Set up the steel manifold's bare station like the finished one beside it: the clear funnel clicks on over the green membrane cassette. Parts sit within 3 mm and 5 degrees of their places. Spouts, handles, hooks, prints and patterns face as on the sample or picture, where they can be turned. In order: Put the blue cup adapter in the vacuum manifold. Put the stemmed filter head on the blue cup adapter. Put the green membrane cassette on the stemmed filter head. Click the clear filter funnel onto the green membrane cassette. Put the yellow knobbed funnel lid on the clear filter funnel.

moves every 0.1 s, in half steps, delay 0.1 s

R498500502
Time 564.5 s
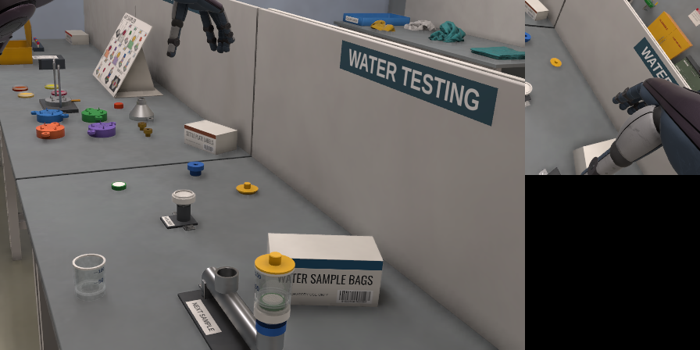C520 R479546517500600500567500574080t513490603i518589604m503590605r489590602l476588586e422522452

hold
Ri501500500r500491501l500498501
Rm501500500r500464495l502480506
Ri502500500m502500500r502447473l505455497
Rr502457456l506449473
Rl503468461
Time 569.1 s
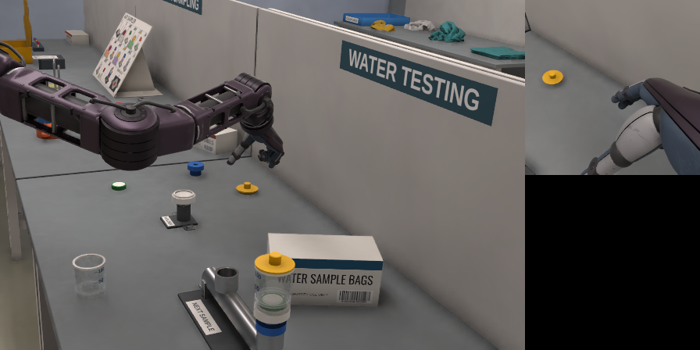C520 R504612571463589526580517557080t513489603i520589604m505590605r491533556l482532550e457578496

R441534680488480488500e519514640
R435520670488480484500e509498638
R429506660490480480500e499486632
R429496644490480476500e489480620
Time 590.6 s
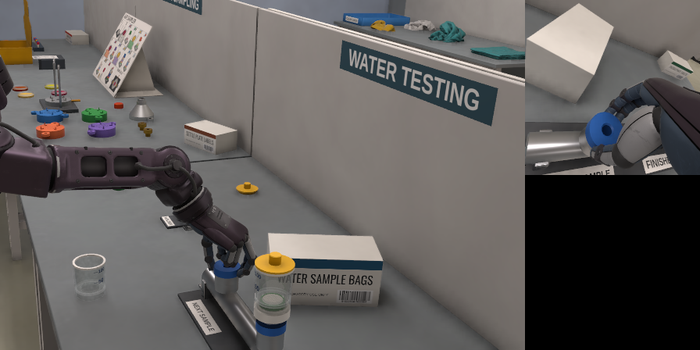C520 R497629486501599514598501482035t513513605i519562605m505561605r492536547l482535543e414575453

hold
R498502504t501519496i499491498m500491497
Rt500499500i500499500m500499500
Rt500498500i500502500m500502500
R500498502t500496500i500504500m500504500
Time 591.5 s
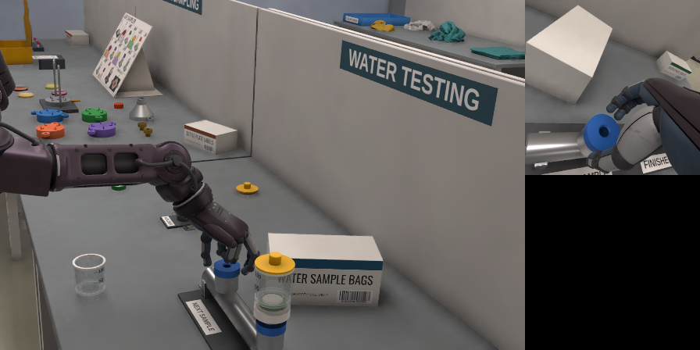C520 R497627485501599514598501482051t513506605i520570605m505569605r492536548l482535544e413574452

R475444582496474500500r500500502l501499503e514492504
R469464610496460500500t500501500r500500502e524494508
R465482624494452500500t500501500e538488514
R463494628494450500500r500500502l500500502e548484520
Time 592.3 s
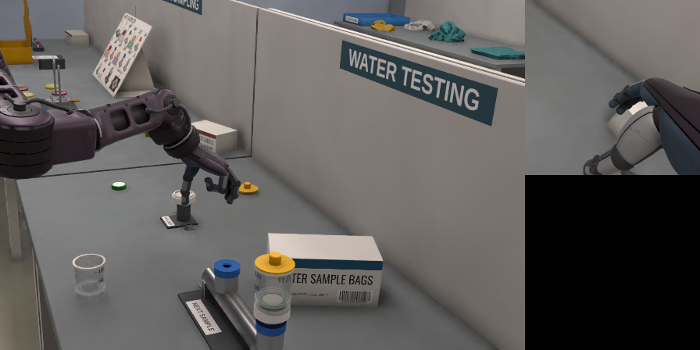C520 R484614527497600506594500535068t513499605i520579605m505580605r492534555l482533550e428568459

R461502630496448498500
R461502628496448496500
R461506624496450496500
R463512618498456496500
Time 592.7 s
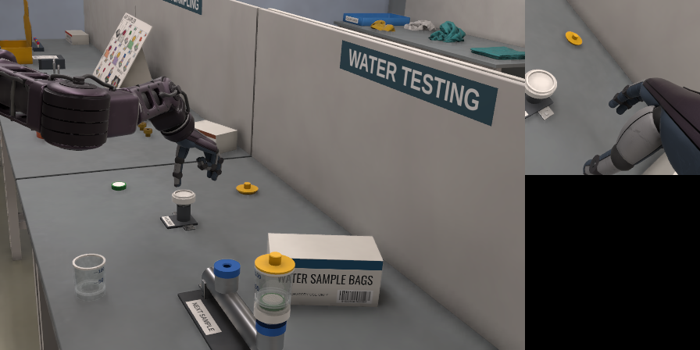C520 R476615553498600501574501568068t513499605i520579605m505580605r492534555l482533550e444562472

R467524602500468498500e555482588
R473534584500480498500
R482542558
R488546534
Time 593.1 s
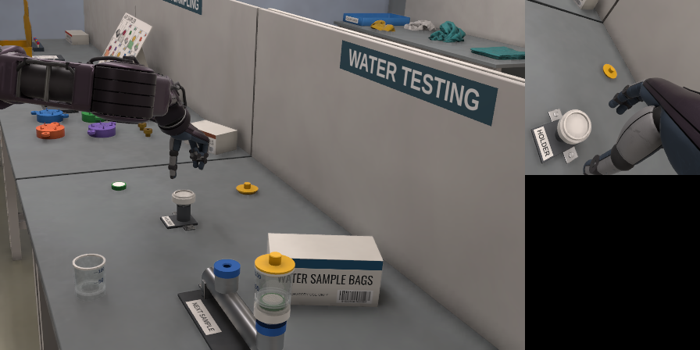C520 R471618573500600499556501583068t513499605i520579605m505580605r492534555l482533550e456558490

R494536514
R498522504
R498510500
R498502500
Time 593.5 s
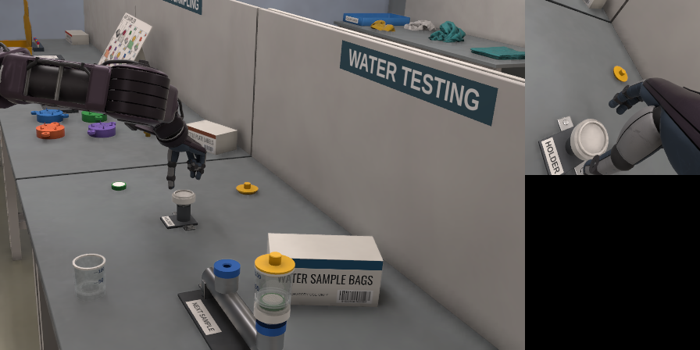C520 R469627579500600499554500584068t513499605i520579605m505580605r492534555l482533550e459561496

hold
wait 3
R496500498
hold
hold
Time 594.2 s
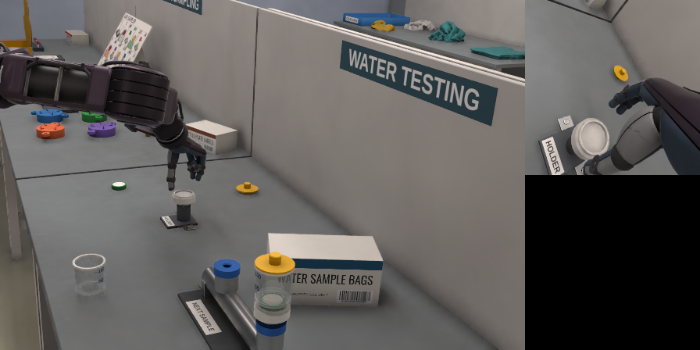C520 R469628579500600500554500584068t513499605i520579605m505580605r492534555l482533550e459561496

hold
R498512502
R498526502
R498532502500500502500
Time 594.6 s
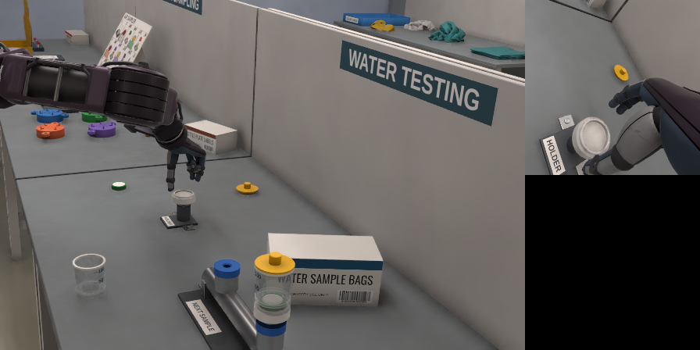C520 R468629579500600499554500584068t513499605i520579605m505580605r492534555l482533550e459562496

R498530500
R498522500
R498512500
hold
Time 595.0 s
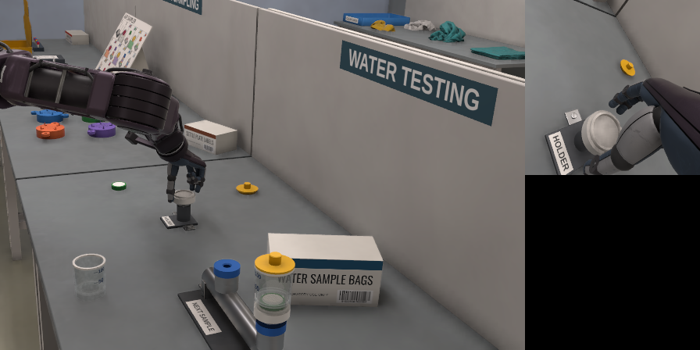C520 R468635579499600499554501584068t513499605i520579605m505580605r492534555l482533550e459565497

hold
hold
R496502502502500498500t500505500i500495500m500495500
R496504502
Rt500505500i500495500m500495500
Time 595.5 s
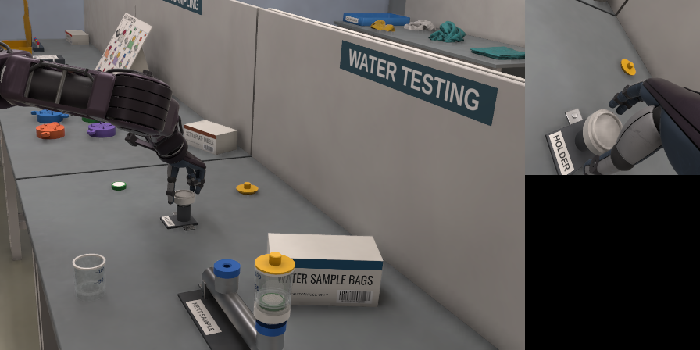C520 R469635579500600500554500584068t513499605i520579605m505579605r492534555l482533550e459565497

Rt500505500i500495500m500495500
Rt500505500i500495500m500495500
Rt500504500i500495500m500495500
Rt500504500i500495500m500495500
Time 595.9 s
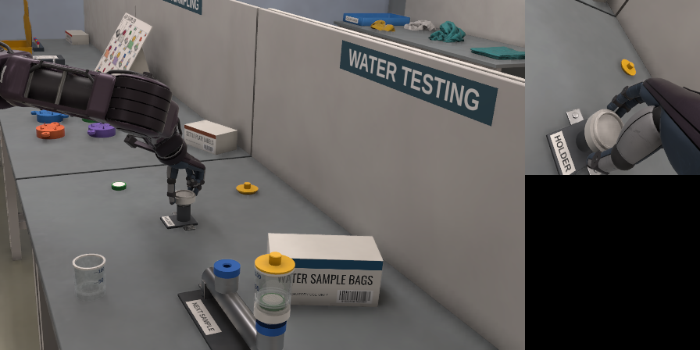C520 R468636579500600500554500584052t513506605i520571605m505572605r492534555l482533550e459565497

Rt500504500i500495500m500495500
Rt500499500i500495500m501500500
Rt500504500i500499500m500498499
Rt500509500i500497500m500496499r500501498l500500498
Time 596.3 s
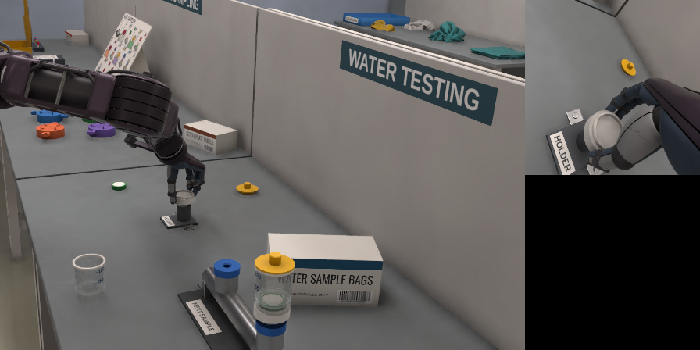C520 R468636579500600500554499584047t513508605i520567605m505568606r492534555l482533550e459565497

Rt500511499r500500497l501500498
Ri500496499m500495499
R498496502i499495499r500500498l501501498
R498488502r500500498l501500498
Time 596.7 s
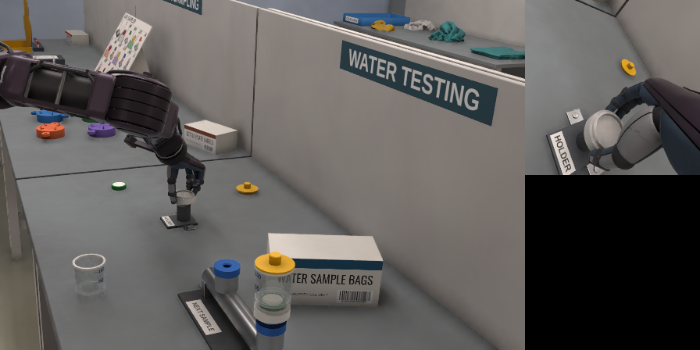C520 R468636579500600500554500584046t513509605i520568606m505568605r492534553l482533548e459565497

R498476500t501509499r500500498l500500498
R498462500
R498434498i500496500r500500498l500500498
R500406490500506500500
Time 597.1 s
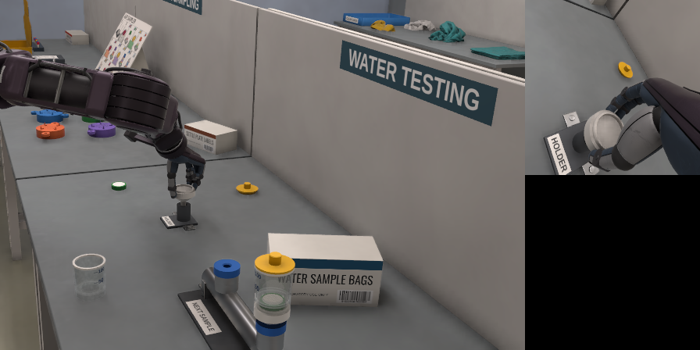C520 R468631579500600500554499584046t513509604i520567605m505568605r492534550l482533546e459564496

R510394464500520500500e476460454
R518400432500534500500r500501498l500501498
R527428402500544500500
R535456382498552500500
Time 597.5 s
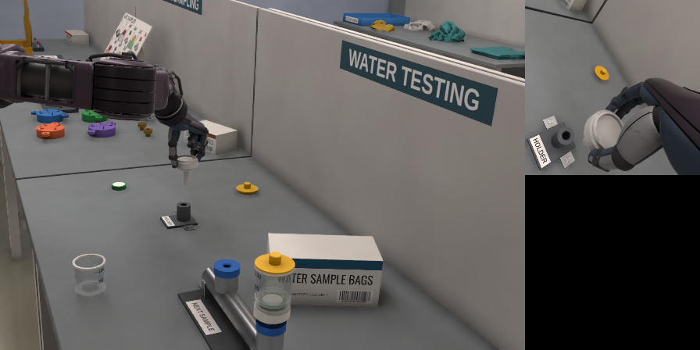C520 R471611572500600501565499576046t513509604i520567605m505568605r492534549l482533544e454557486

R539478372498556500500
R539490370498556500500r499501500l500501500
R539494370498556500500e428538436
R539496368498556500500e432540446
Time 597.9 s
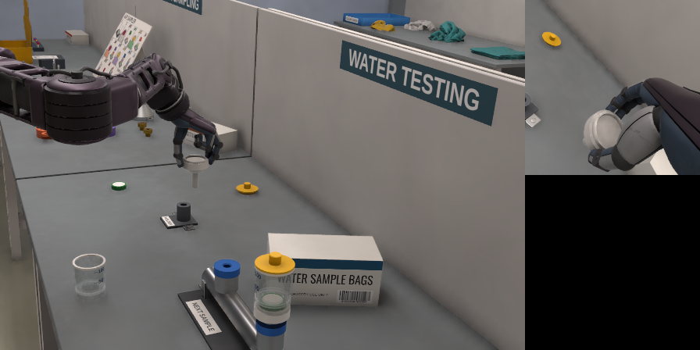C520 R478605546500600501588499547046t513509604i520567605m505568605r492535547l482534543e441562469

R539496370500556502500e436530454
R541496368500556500500e440508460
R541498368498556500500e448484466
R539498372496552500500e458474474
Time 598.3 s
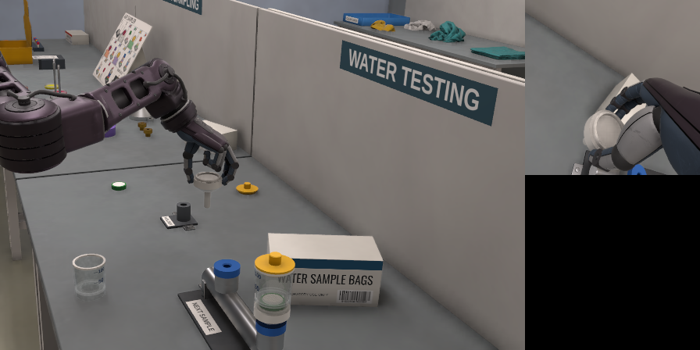C520 R487604519500600501600500509046t513509604i520567605m505568605r491535547l482535543e427567458

R537502384496540500500
R533510400498526498500
R525520422498514498500
R516526444
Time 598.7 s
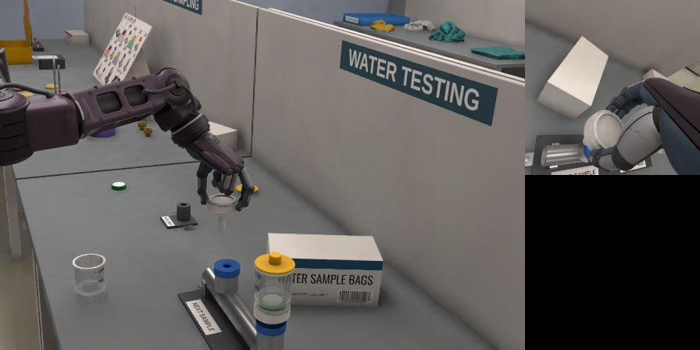C520 R493604497499600501598501482046t513509604i520567605m505568605r491535547l482535543e420564454

R508524468
R502520490
R500512500
hold
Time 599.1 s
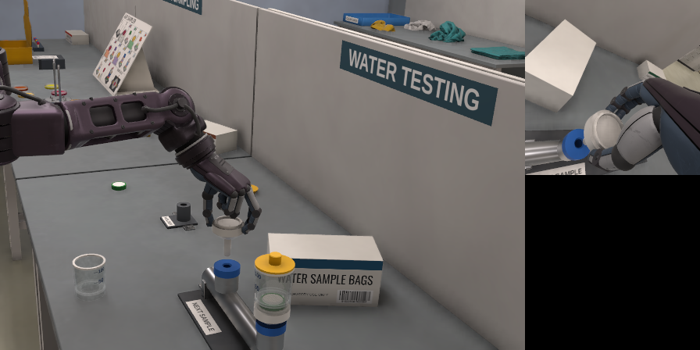C520 R496610486500600500598500478046t513509604i520567605m505568605r491535547l482535543e417564453

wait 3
R500498504
R500498506
hold
R500498504
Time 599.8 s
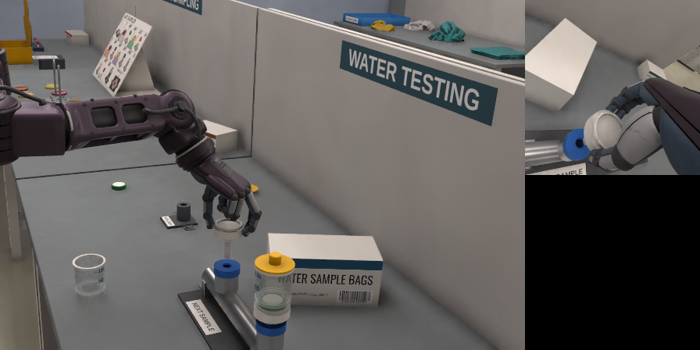C520 R497610486500600500598500478046t513509604i520567605m505568605r491535547l482535543e417564453

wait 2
Rt501513499i499494499m500494499r500501500
Rt501524496i499488498m500488497
Rt503535491i499483497m500483496
Ri499483497
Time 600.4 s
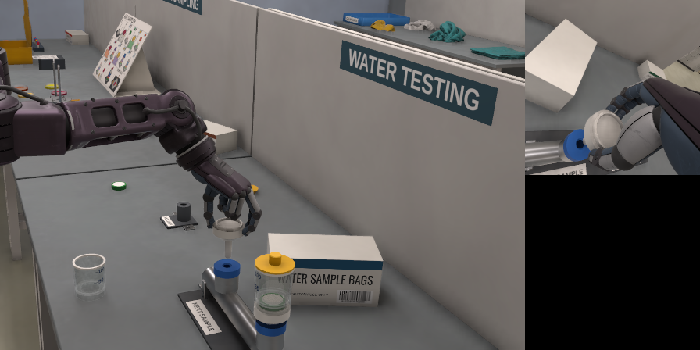C520 R497610486500600500598500478045t513510604i520567605m505568605r491536547l482535543e417564453

Rt503536490i498481496m500482495
hold
R500502502r500500499
R498510502502500500500
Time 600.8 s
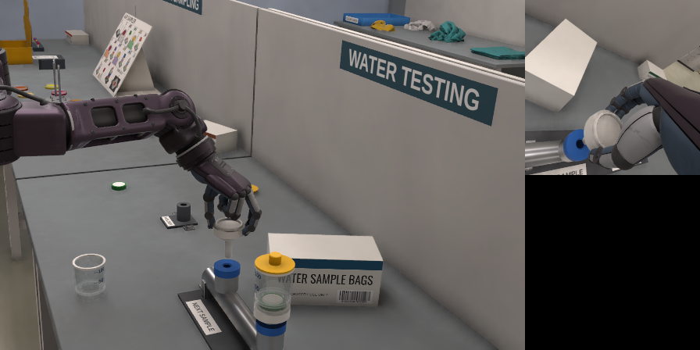C520 R497610486500600500598500478044t513510605i520566605m506567605r491536547l482535543e417564453

R496520502
R496526502502500500500e502482498
R498526502
R498526502
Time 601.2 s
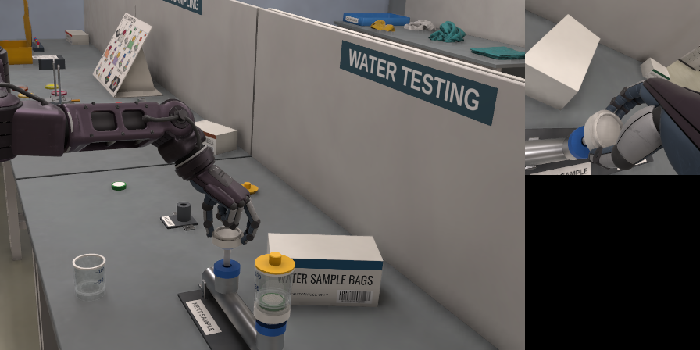C520 R496615486500600501598500478044t513510605i520566605m506567605r491536547l482535543e417563453

R498528502
R500538500
R500544500500502502500
R500548498
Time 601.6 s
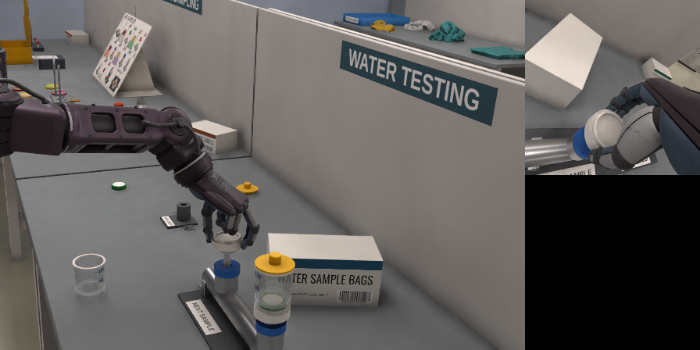C520 R496617487502600502598499478044t513510605i520566605m506567604r491536547l482535543e418561453

R500550498
R500546498
R498540500
R498532500
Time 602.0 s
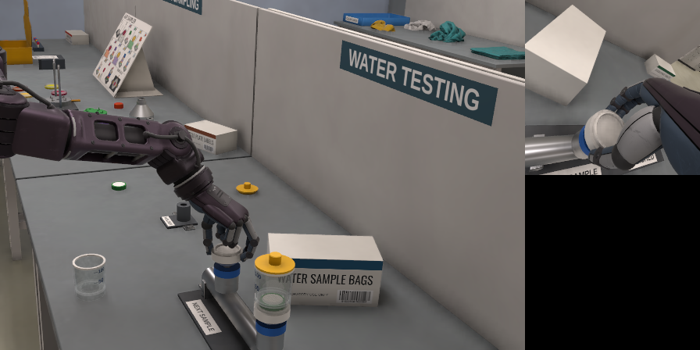C520 R497623487502600502597499477044t513510605i520566605m506566604r491536547l482535543e419562454

hold
R500512500
R500502500
R500502500
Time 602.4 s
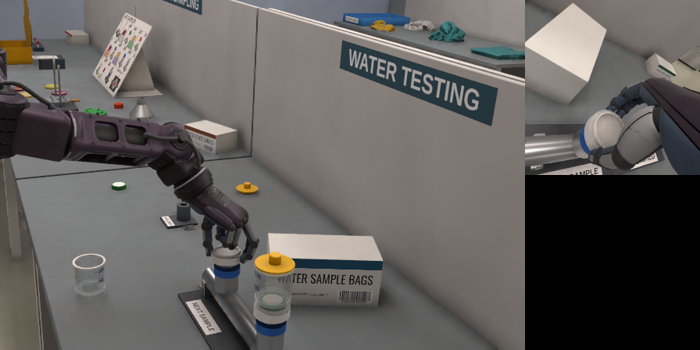C520 R496623487502600502597499477044t513510605i520566605m506566604r491536547l482535543e419562454

R498502502
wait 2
R498502502t501519497i499491499m500491498
Rt501500500i500499500m500499500
Rt500498500i500502500m500502500
R498498502t500496500i500504500m500504500
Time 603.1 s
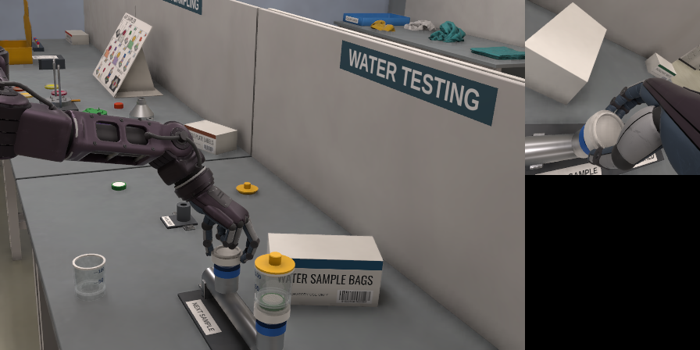C520 R497623486501600502597500477045t513509605i520566605m506567605r491536547l482535543e419562454

R498486502t500490499i500510500m500510500r500500501l500500501
R498472506t500492499i500511500m500511500r500497503l500500503
R492454526500498500500t500496500i500506500m500505500r500498505l500499503
R482442554500494500500t499501500i500501500r500499503l501498505
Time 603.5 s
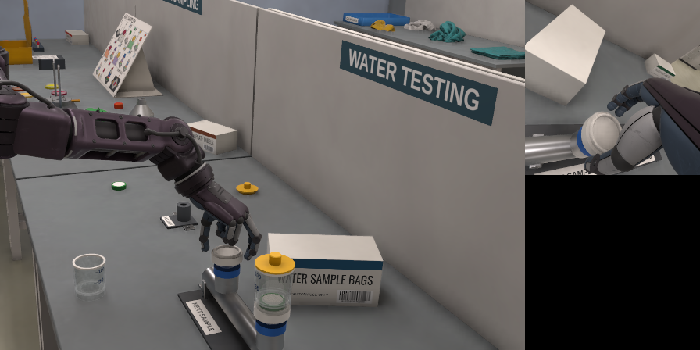C520 R496620487501600502597500477063t513500604i520576605m506576605r491535548l481535544e418561454

R469458590500484500500r500500502l501498503e516506508
R461484616500474500500r500500502l501499502
R457504628500466500500t500501500l500500502
R457512628500460502500r500500502
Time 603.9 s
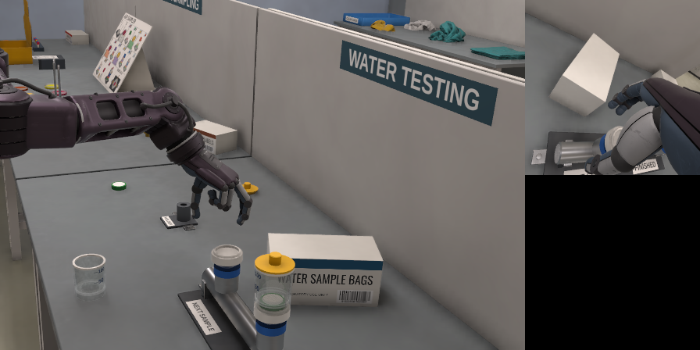C520 R491612503501600502599499488063t512501604i520577605m506577605r492534552l482533548e421562455

R453518628500456502500r500500502
R451518628500454500500
R449518626500454500500r500500502
R447516624500454500500r500500501
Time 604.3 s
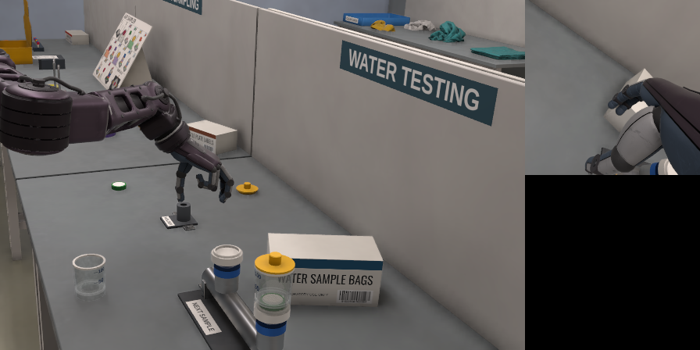C520 R481615529500600501598500518063t513502604i520577605m506577605r492534554l482533550e433562462

R445516624500454502500
R443516622500456502500e570510572
R439518620500456500500
R437516618502456498500
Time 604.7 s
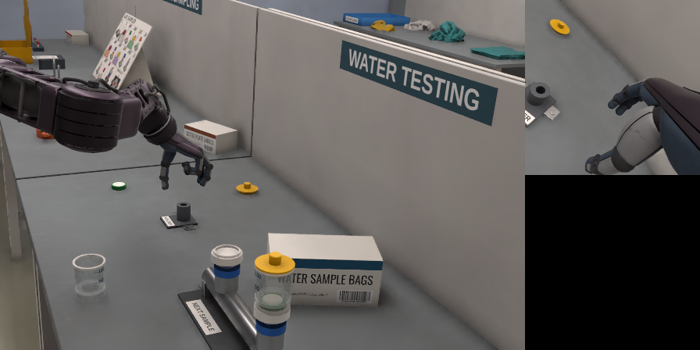C520 R470619555499600500587501549063t513502604i520577605m506577605r492534555l482533550e447565476

R433518616502456500500
R431516614500456500500
R427516614500454500500e539514612
R423516610500454500500e529512614
